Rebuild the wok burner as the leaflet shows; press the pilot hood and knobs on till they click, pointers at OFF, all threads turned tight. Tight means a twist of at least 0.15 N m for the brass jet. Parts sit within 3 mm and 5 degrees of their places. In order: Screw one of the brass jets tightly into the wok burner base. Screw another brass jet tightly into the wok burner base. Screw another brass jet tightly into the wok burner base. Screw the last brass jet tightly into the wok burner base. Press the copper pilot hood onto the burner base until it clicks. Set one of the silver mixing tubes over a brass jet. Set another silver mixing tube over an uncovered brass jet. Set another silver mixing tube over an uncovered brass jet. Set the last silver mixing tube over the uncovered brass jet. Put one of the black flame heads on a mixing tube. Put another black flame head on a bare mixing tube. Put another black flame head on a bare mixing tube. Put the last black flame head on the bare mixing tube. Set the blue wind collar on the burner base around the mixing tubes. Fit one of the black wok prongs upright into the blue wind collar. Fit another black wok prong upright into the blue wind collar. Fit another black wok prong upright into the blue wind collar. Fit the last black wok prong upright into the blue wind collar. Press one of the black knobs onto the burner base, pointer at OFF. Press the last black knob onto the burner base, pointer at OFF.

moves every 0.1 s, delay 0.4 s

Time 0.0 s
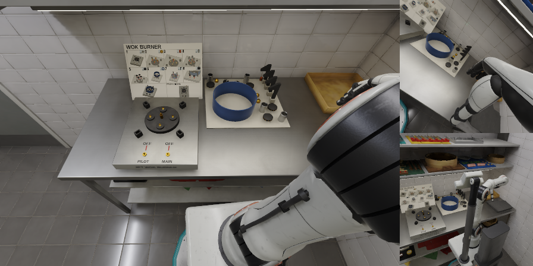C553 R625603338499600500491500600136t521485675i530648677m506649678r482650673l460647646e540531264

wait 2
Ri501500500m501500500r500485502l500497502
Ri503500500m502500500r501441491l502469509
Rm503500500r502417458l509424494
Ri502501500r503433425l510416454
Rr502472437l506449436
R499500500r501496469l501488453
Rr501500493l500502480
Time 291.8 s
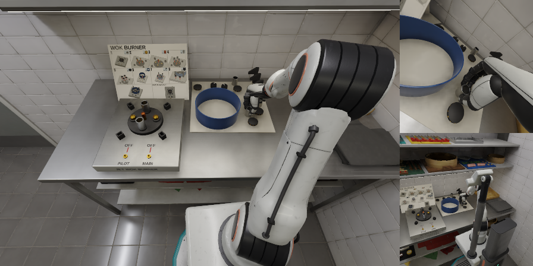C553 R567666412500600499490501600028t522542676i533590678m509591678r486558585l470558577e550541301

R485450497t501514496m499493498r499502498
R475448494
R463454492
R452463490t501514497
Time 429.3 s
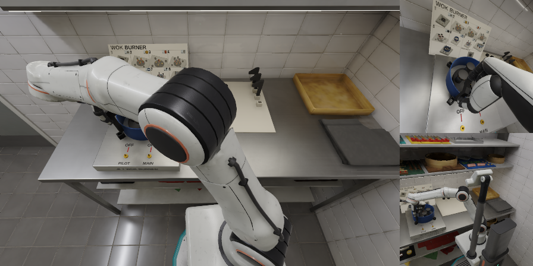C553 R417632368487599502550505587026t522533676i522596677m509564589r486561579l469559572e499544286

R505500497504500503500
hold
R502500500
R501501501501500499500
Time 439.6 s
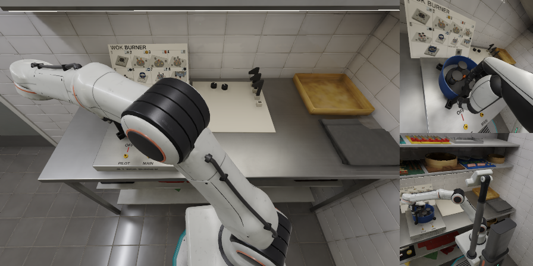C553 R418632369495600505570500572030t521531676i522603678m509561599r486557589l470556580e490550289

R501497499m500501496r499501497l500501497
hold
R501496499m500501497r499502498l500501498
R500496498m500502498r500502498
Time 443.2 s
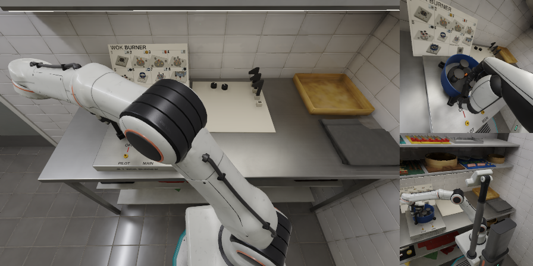C553 R416632368494600502570503572031t521531676i521603678m509564589r486561580l469559572e489551290

R501499499
R501501499
R501504499
R501505499
R501505499
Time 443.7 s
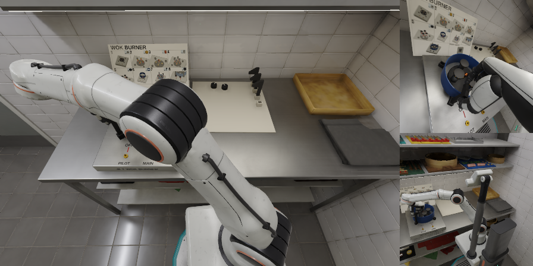C553 R416633368494600502570503572031t521531676i521603678m509564589r486561580l469559572e490551290

R501505500
R502504500
R502503499
R502502499
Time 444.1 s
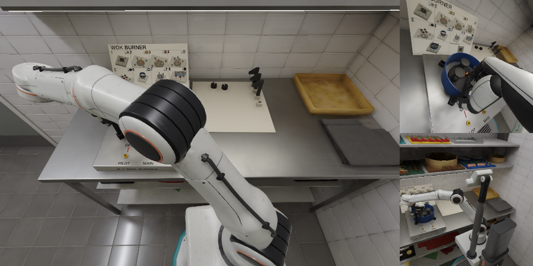C553 R416635368494600502570503571031t521531676i521603678m509564589r486561580l469559572e489551290

R501501499
hold
hold
hold
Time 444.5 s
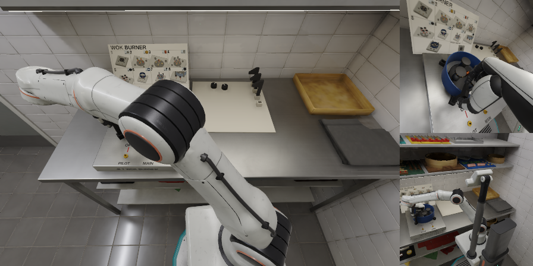C553 R416637368494600502570503571031t521531676i521603678m509564589r486561580l469559572e489551290

R502502499
hold
R501503499
R501503499
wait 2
Rt500509499i501491499
R502501499t500501500i500499500
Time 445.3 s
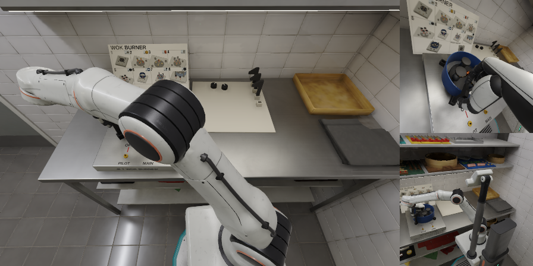C553 R416638369494600502570503572031t521531676i521603678m509564589r486561580l469559572e489551290

Rt500499500i500501500
R501500499t500499500i500501500
Rt500498500i500502500
Rt500498500i500502500
Rt500492500i500508500m500498506r500497504l500498504
Ri500506500m500497510r500496505
Rm500498511r500498508l501497505
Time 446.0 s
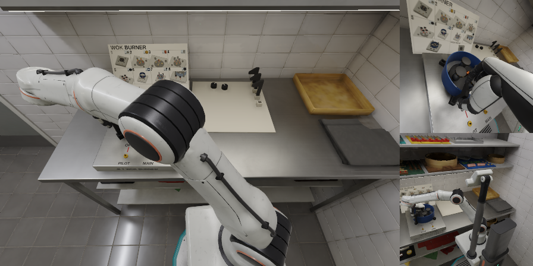C553 R416638368494600502570503571034t521529676i521605678m509564589r486561580l469559572e489551290

Rm500500509r500499505l501499506
R502498499t500498500i500501500m500501506l501499505
R502492499t500498500i500502500r500500503l501500505
R503484500t500498500m500500502r500500503
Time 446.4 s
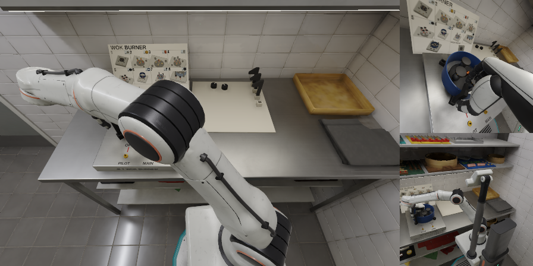C553 R416638368494600502570503572043t521522677i521612678m509561597r486558584l469557576e489551290

R507474501500501500500r500500503l500500503
R515468502500502500500r500500503
R531471505500504499500
R546481509501506498500
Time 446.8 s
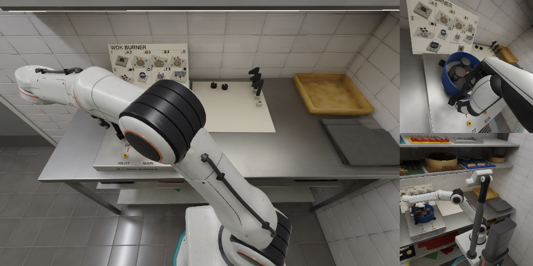C553 R416636368494600502570503572047t521520677i521613678m509562605r486557590l470556583e489551290

R556492512501508498500
R561500513501509498500
R563505513500509497500
R563505513500508497500
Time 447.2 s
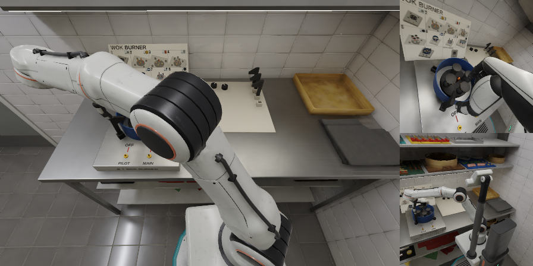C553 R426624370495600503573502568047t521519677i521614678m509562605r486557593l469556585e494547289

R564505513501508497500
R563505514501509496500
R562505516501509496500
R562505518500509496500
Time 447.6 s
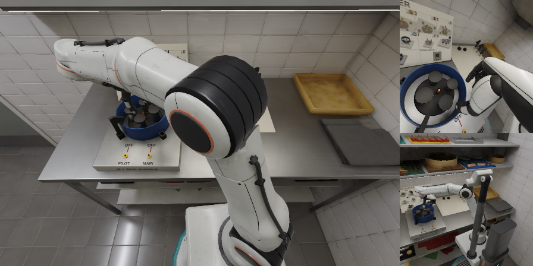C553 R451624376497600504581500559048t521519677i521614678m509562605r486557593l469556585e507540286

R562505520500509497500
R560505521501509497500
R559505524501508496500
R559505526501508496500
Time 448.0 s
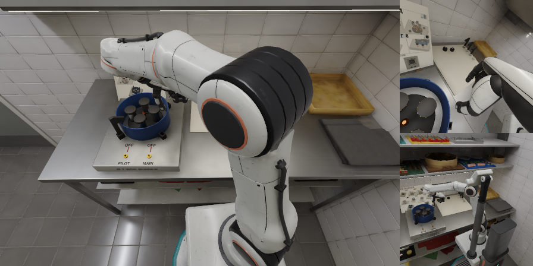C553 R478627383501600505587497549048t521519677i521614678m509562605r486557593l469556585e517536285

R557505528501508497500
R557505530501509497500
R556505532501508497500
R554506534501508497500
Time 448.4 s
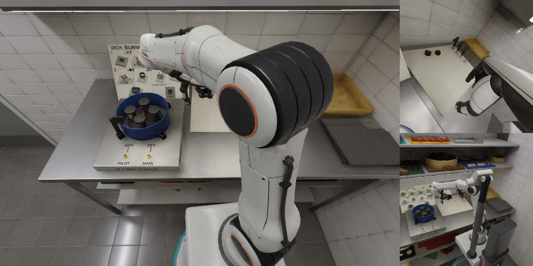C553 R503629393505600505592494538048t521519677i521614678m509562605r486557593l469556585e522536287

R554505536501508497500
R553505537501508497500
R552505537501508497500
R551505538501508496500
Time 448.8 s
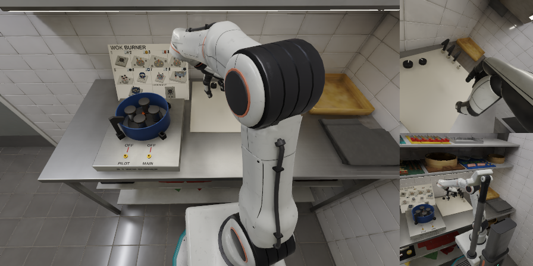C553 R528631406508600504596491526048t521519677i521614678m509562605r486557593l469556585e525539296

R551505538501507497500
R550505537501507497500
R547504534501506497500
R542505531501506497500
